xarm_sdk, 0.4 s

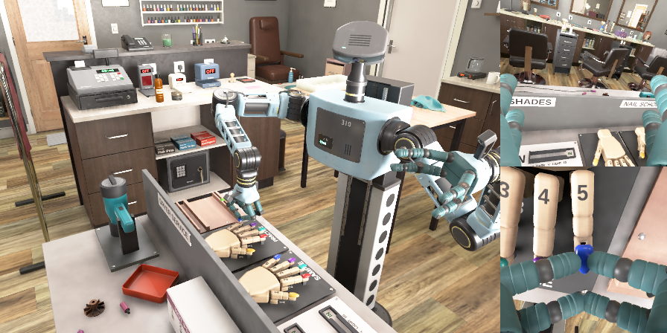R 423 -100 33, 1 -3 -100, 16 -99 3, 4, tips 19 -9 109, 19 11 110, -19 5 107, -19 -6 107. L 423 431 393, 92 -40 -7, -37 -90 24, 112, tips 19 66 131, 19 -66 131, -19 -66 131, -19 66 131. Base. Camera 1051 706 704, -57 -71 -42, -78 62 1
right.set_servo_cartesian([423.1, -100.4, 33.4, 178.0, -0.3, 9.4])
right.set_gripper_position(29)
right.move_thumb(18.6, -9.4, 108.9)
right.move_index(18.6, 10.6, 109.9)
right.move_middle(-18.6, 5.3, 107.2)
right.move_ring(-18.6, -5.7, 107.0)
left.set_servo_cartesian([423.0, 430.5, 393.3, 106.8, -75.7, 50.3])
left.set_gripper_position(850)
left.move_thumb(18.6, 66.1, 131.0)
left.move_index(18.6, -66.1, 131.0)
left.move_middle(-18.6, -66.1, 131.0)
left.move_ring(-18.6, 66.2, 131.0)
base.move(0.0, 0.0, 0.0)

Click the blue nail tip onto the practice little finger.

right.set_servo_cartesian([422.4, -101.0, 17.7, 175.7, -0.2, 9.5])
right.set_gripper_position(0)
right.move_thumb(18.6, -3.3, 104.9)
right.move_index(18.6, -1.3, 100.9)
right.move_middle(-18.6, -1.5, 102.2)
right.move_ring(-18.6, 1.0, 102.1)
left.set_servo_cartesian([422.5, 430.6, 393.5, 106.7, -75.8, 50.4])
base.move(0.0, -0.2, 0.0)
